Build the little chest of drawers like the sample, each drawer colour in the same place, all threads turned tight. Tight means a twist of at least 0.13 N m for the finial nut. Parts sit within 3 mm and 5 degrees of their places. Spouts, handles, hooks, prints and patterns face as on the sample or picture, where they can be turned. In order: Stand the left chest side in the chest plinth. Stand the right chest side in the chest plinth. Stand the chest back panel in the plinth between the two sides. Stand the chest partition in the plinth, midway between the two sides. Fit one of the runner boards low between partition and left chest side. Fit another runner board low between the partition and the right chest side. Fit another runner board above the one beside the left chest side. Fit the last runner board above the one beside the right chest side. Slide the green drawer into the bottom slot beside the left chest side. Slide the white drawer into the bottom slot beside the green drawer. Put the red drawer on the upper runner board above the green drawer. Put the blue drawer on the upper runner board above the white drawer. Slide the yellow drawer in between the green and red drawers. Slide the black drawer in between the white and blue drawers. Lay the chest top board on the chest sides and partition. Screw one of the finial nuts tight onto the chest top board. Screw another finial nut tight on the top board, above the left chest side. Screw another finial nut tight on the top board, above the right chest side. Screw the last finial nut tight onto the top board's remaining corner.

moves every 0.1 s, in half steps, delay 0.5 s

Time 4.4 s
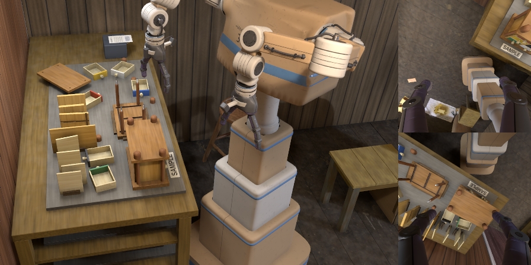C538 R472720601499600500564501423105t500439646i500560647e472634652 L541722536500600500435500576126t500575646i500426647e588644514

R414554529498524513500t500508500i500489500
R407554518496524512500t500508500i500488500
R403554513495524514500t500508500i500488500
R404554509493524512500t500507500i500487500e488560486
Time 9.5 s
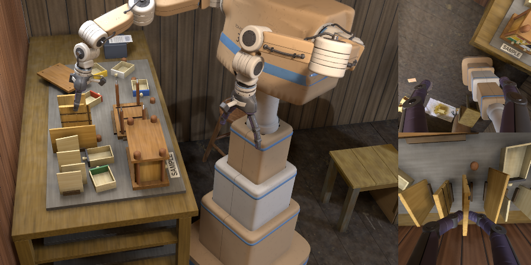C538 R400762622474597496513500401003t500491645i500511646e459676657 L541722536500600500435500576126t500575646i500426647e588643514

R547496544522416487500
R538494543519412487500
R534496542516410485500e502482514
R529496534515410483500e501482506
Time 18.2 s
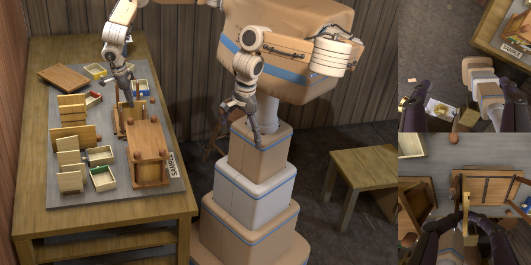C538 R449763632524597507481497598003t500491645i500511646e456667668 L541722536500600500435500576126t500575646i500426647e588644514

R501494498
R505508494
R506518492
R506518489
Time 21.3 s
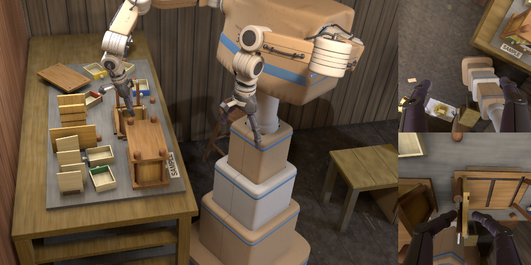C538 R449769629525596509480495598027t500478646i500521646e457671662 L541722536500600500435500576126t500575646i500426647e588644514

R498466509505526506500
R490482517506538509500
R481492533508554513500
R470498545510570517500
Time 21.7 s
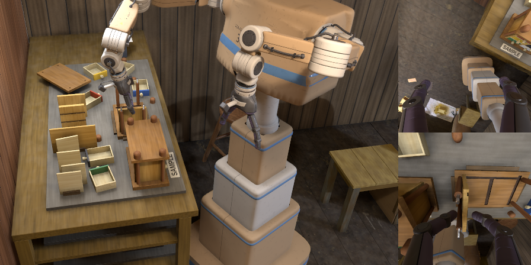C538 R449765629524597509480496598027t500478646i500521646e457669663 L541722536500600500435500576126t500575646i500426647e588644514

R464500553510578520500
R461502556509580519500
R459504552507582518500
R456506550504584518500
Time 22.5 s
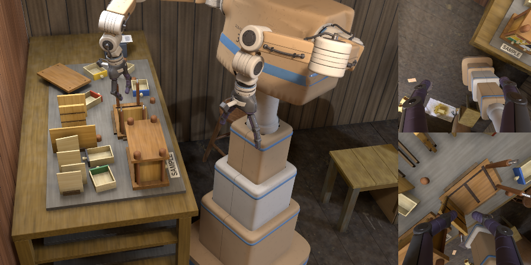C538 R440759641512599506553488584027t500478646i500521646e455666680 L541722536500600500435500576126t500575646i500426647e588644514

R443504517493584517500
R441504513491584516500
R440506511489582514500
R438504507488584513500
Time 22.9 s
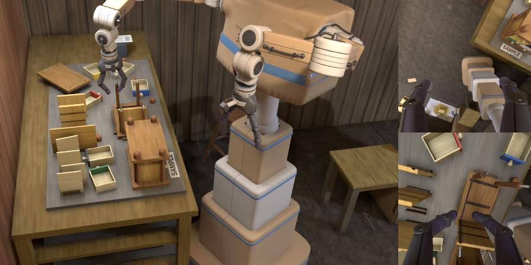C538 R428761650502600503594497535027t500478646i500521646e455669688 L541722536500600500435500576126t500575646i500426647e588644514

R439504502483584513500
R438504499483582513500
R441504499482576511500
R444504498482570511500
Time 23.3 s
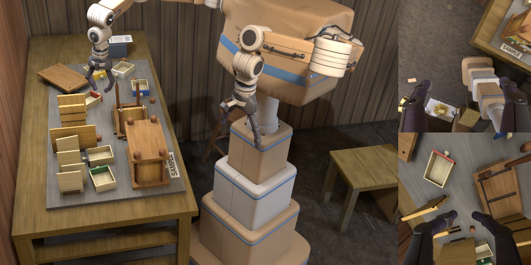C538 R415762654492600500596507473027t500478646i500521646e455672690 L541722536500600500435500576126t500575646i500426647e588644514

R458502499486554509500
R475498497491534506500
R490496497495518504500
hold
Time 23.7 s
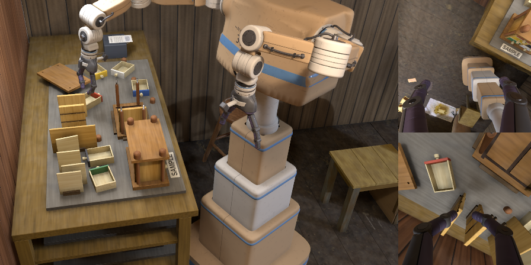C538 R400764655483598497561508421027t500478646i500521646e455676686 L541722536500600500435500576126t500575646i500426647e588644514

R506496502499500502500
hold
hold
hold
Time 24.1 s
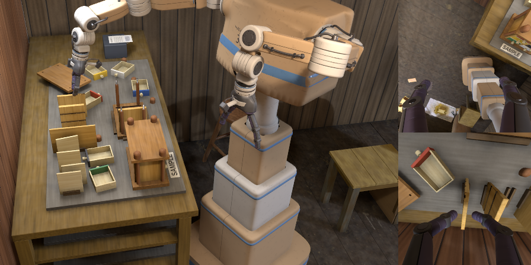C538 R390765654476597495524501403027t500478646i500521646e455680678 L541722536500600500435500576126t500575646i500426647e588644514

hold
R508496499
R511496498
hold
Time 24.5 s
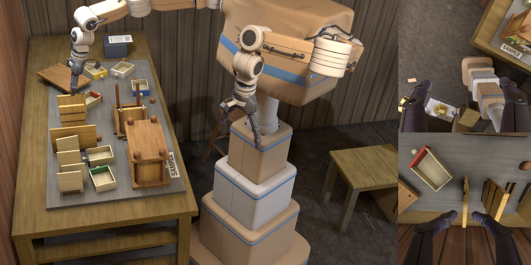C538 R389765654475597494521500402027t500478646i500521646e455681678 L541722536500600500435500576126t500575646i500426647e588644514

hold
hold
R503504500
R500514500
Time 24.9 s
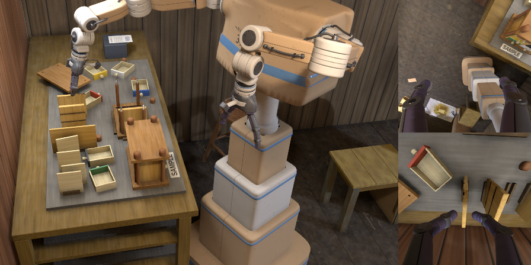C538 R389765654475597494521500402027t500478646i500521646e455681678 L541722536500600500435500576126t500575646i500426647e588644514

R501520498
R501518498
R502518501
R501512498e518528441
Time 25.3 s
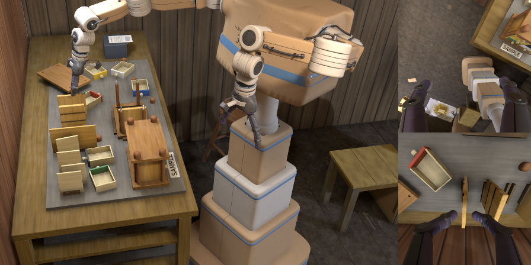C538 R390766654475597494521500402027t500478646i500521646e455680679 L541722536500600500435500576126t500575646i500426647e588644514

R506504499e515520456
hold
hold
hold
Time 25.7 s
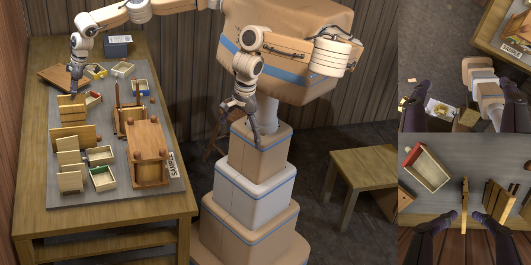C538 R388771654475597494521500402027t500478646i500521646e456684673 L541722536500600500435500576126t500575646i500426647e588644514

hold
hold
hold
R509494502
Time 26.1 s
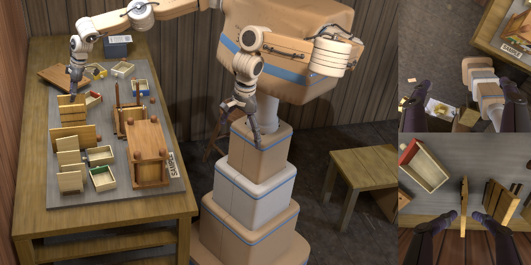C538 R388773653475597494521500402027t500478646i500521646e459688665 L541722536500600500435500576126t500575646i500426647e588644514

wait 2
Rt500505500i500496500
R509494502
hold
Rt500505500i500496500
Rt500505500
Ri500496500
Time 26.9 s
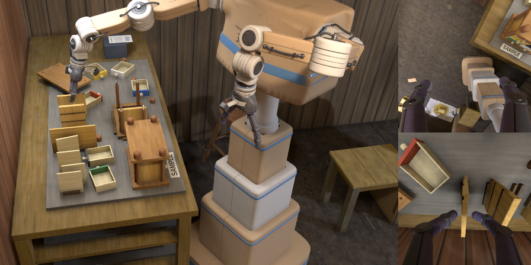C538 R388773654475597494521500402026t500478646i500521646e459688665 L541722536500600500435500576126t500575646i500426647e588644514

Rt500505500i500496500
Rt500505500
Ri500496500
Rt500502499i500496499
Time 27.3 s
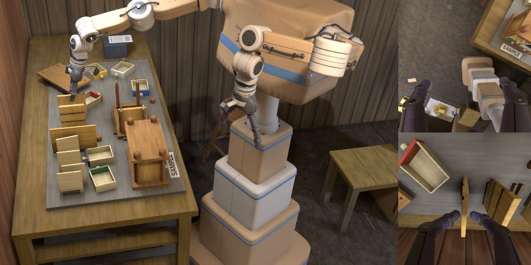C538 R388772654475597494521500402016t500485646i500517646e459688665 L541722536500600500435500576126t500575646i500426647e588644514

Rt500509496i500485494
Rt500516491i500476487
R509486502t500518490i500474485e496490509
R509468502t500519490i500474486e485472527
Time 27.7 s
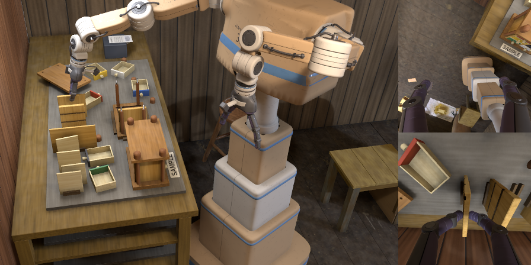C538 R388772654475597494521500402007t500490646i500514646e459688665 L541722536500600500435500576126t500575646i500426647e588644514

R509456502503494500500t500518491e487464528
R509454502504484498500e494470508
R514460501508468496500e498478489
R520464503515446493500
R528466506519428491500
R535466506520418490500
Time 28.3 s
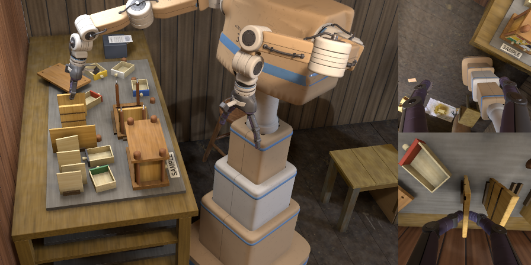C538 R387770654475597495521500402003t500492645i500511645e457685668 L540722536500600500435500576126t500575646i500426647e588644514

R538468508518414489500
R543468509517410487500
R546470509512408487500e498474503
R546472509511408486500e499482494
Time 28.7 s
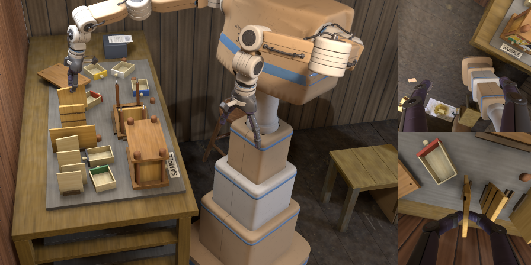C538 R389762654479598495545505411003t500492645i500511645e456679669 L541722536500600500435500576126t500575646i500426647e588643514

R546478509508410486500e502484497
R546480509506410485500e502484494
R547484510505410484500e500486493
R548486508502410484500e501490496
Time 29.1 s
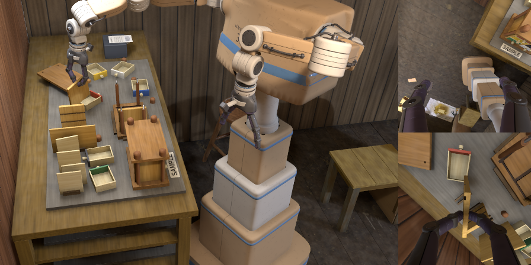C538 R395756655489599498589509456003t500492645i500511645e455671671 L541722536500600500435500576126t500575646i500426647e588643514

R548488508497408483500e501492498
R549492511496410482500e501492498
R551496512494412481500
R554498510491412481500
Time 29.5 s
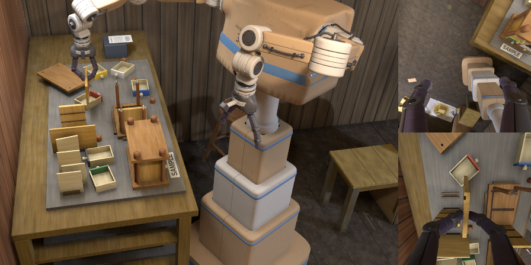C538 R404752657500600501597500524003t500492645i500511645e455666673 L541722536500600500435500576126t500575646i500426647e588644514

R559500511489414482500e501496513
R563506512487420481500e500498517
R567512514490436483500e500500527
R567516514493458490500e500504540
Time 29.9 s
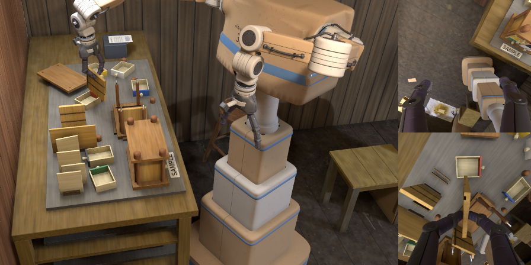C538 R413750659511599504560490580003t500492645i500511645e455663675 L541722536500600500435500576126t500575646i500426647e588644514

R564520515495480494500
R564528515497492498500
R549532514
R530532517e500528520
